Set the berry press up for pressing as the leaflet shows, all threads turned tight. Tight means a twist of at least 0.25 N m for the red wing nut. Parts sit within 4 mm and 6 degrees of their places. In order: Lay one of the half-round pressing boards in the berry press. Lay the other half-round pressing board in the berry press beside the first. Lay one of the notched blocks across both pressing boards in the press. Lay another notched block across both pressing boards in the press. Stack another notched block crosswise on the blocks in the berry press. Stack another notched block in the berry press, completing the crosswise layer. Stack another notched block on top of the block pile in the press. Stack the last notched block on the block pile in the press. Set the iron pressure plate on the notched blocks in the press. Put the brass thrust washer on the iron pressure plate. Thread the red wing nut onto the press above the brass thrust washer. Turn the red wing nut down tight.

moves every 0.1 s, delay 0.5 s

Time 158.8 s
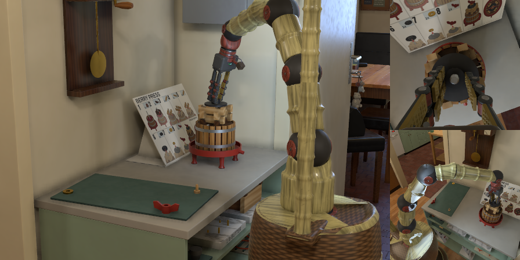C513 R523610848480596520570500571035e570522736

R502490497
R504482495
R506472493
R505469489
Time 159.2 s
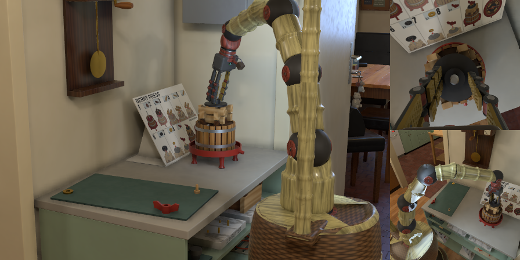C513 R523610848480596520570500571046e570522736

R490477479
R473491468499501499510
R459499461499501498500
R454501458500501498500
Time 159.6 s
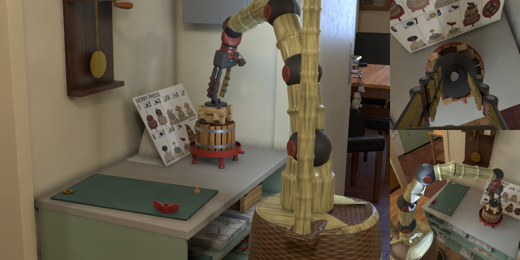C513 R524604846480596520570500571046e571520733

R453501458501501498500
R453501459502501499500
R451501461502501501500
R449502462502501502500
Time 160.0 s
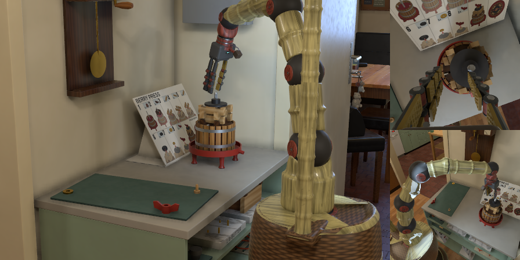C513 R515598835481596520571499571046e569517725

R449504463501501503500
R448506464501500504500
R449509465499500505500
R450512465498500505500
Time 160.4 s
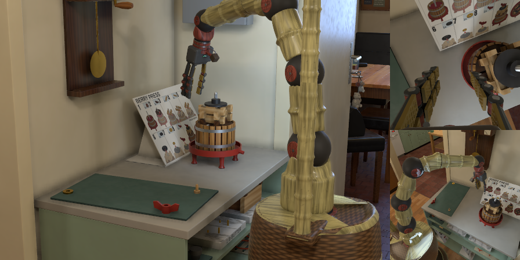C513 R494600817483596523572496569056e565515716

R451516465497500504500
R451519466497500503500
R453523466497500503500
R455526467496500504500
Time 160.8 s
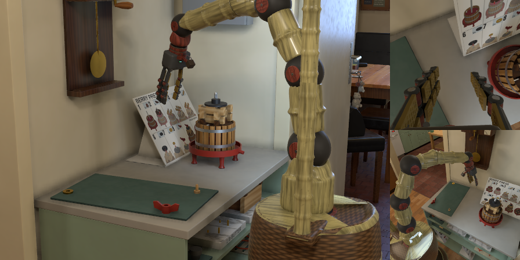C513 R471603802480595525573498568056e559515712

R456528468496500503500
R456530469496501501500
R456533470494501498500
R457533471493500495500
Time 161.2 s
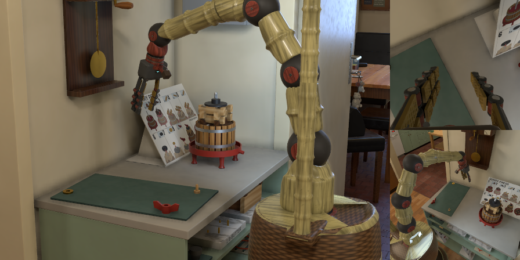C513 R450612787476595522574503567056e549519712

R457534472492500493500
R457535473492501491500
R458535474493501491500
R459534474494501491500
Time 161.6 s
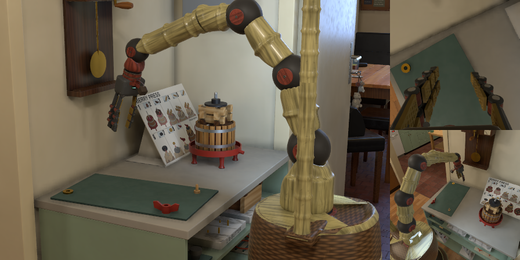C513 R431625773477596516575507566056e535526713

R463531476495501494500
R468528479497500496500
R474523483498500498500
R479519486
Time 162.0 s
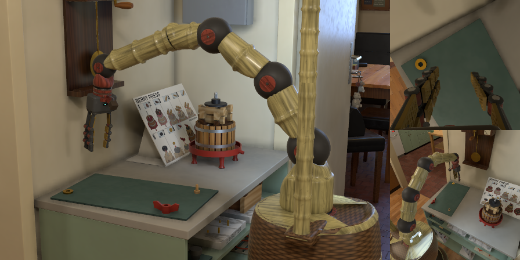C513 R412641760491599506576503564056e512543716

R485514490
R491509492
R496503496500500500500
R500500499
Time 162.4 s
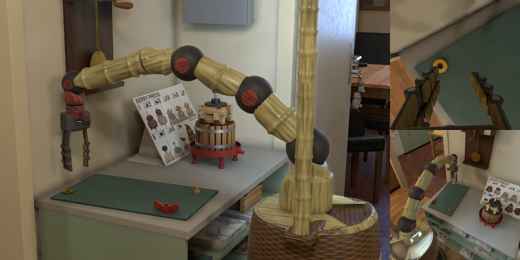C513 R397653751500600501577499564056e495563716

hold
hold
hold
hold
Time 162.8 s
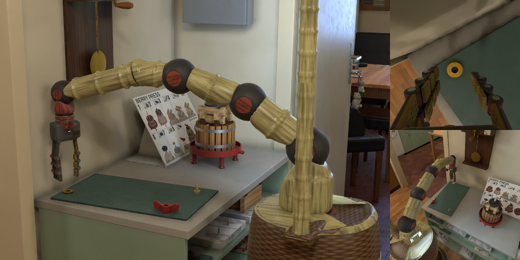C513 R392658747500600501577499564056e491570715

R502498501
R503498502
hold
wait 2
R502506500
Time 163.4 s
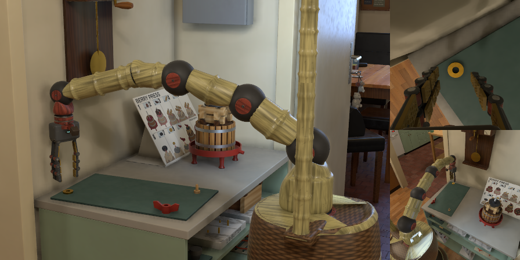C513 R392659747500600501577499564056e491570715

R502515499
R503522499
R502522499500500501460
R503518499499500501460
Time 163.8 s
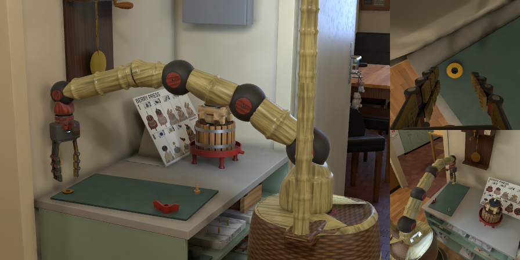C513 R392659748500600501577499564056e491570715

R502511499500500501460
R502503500
R502499500500500500500
R502498500499500500460
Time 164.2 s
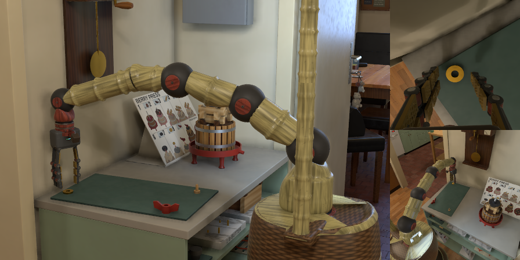C513 R392667747500600500577500564056e490573715

R502499500500500500460
hold
hold
hold
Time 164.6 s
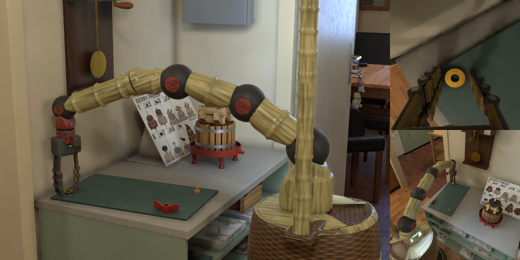C513 R392671747500600500577500564041e490573715

hold
R501491500
R503483502
R514472509500500501500
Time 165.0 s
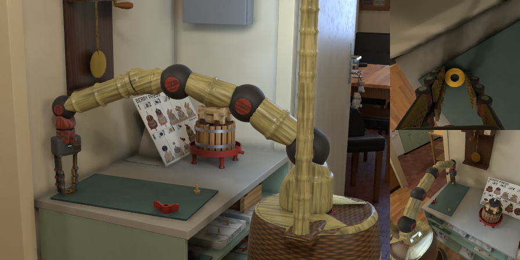C513 R392671747500600500577500564034e490573715

R528466518500500502500
R536459525501500504500
R540458527502500505500
R541459529504500507500
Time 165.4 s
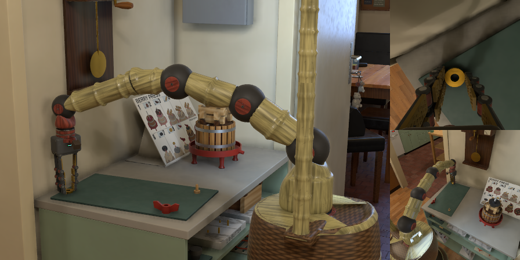C513 R392668747500600500577500564034e490572715

R542461530506500509500
R543462531507501510500
R544464532508501510500
R545468534508500508500
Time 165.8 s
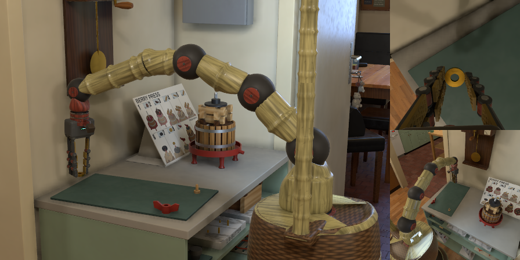C513 R406653757494600502577504564034e504552717

R546470535507500505500
R547472536506501501500
R547474536504501499500
R547475537503501497500
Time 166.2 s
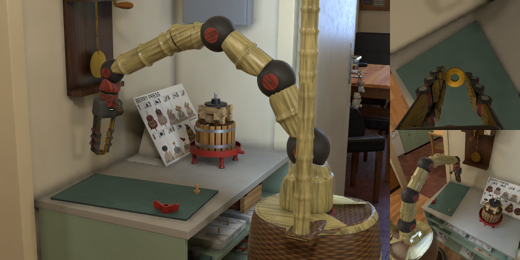C513 R424637771478597512577509564034e526533716

R547476538503501497500
R547476538503501497500
R547475537502501496500
R547475537501501495500
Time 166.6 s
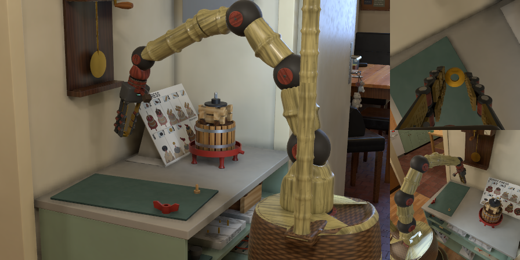C513 R443626786473594520576508564034e543524715

R546475538500501495500
R546476538497501493500
R547476538493500491500
R547477538491500490500
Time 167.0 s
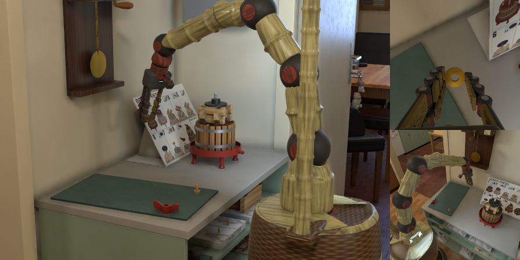C513 R463616802477594523577503564034e552520717

R547478538490500491500
R548480536490501492500
R549483535491501494500
R546488532493500495500
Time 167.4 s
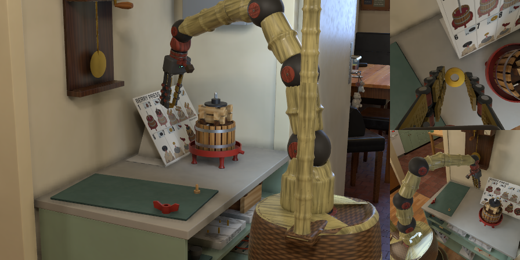C513 R483606819486597519577499563034e556520724

R542493527496500496500
R535498522498500498500
R528501517499500499500
R520503512
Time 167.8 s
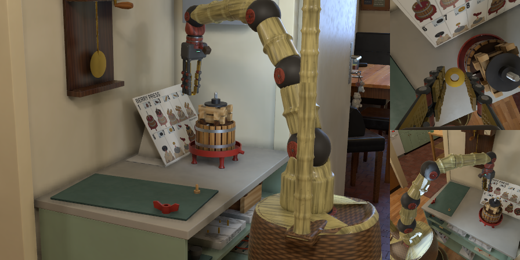C513 R503598835496600505577500563034e556526740

R514505508
R507503503
hold
hold
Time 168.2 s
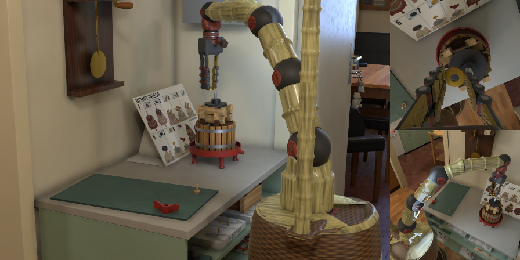C513 R518597846499600500577501563034e560531749

hold
R501498499
R501498498
R500498497
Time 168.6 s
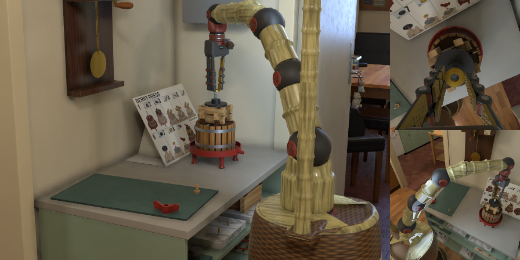C513 R522599849500600500577501563034e561532751

hold
hold
hold
R501499499
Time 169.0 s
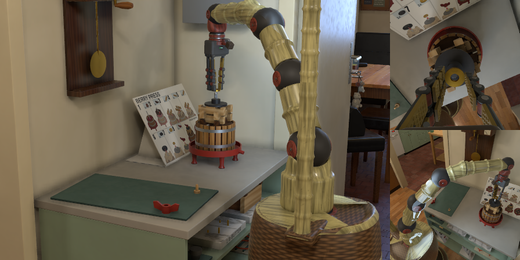C513 R522599849500600500577501563034e561532751

R501501498
R501502498
R500503498
R500505499
R500507499
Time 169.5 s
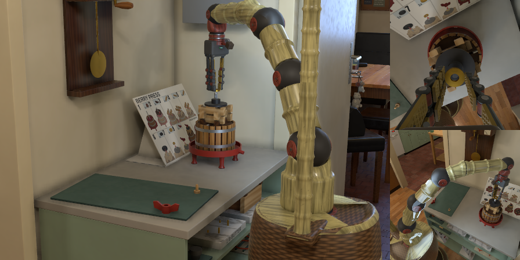C513 R522599848500600500577500563034e561532750

R501509498
R501511498
R501509498
R500506498
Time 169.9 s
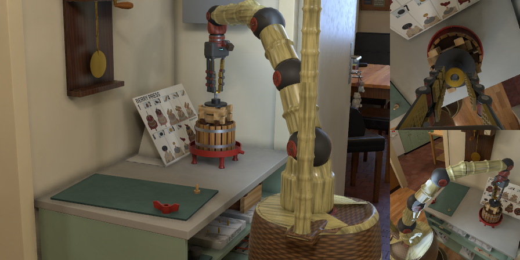C513 R522601848500600500577500563034e561532750

R500502498
hold
hold
hold
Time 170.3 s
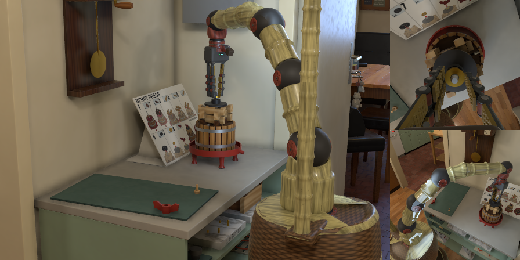C513 R522606848500600500577501563034e561532750

hold
hold
R500500498
hold
hold
R500499498500500500510
R500499498500500500508
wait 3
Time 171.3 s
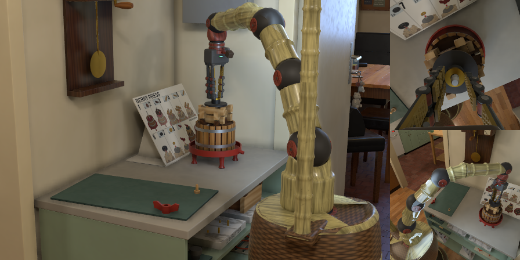C513 R522607848500600500577500563034e561532750

hold
R501498499500500500503
R501498499
R501495499
R500490498
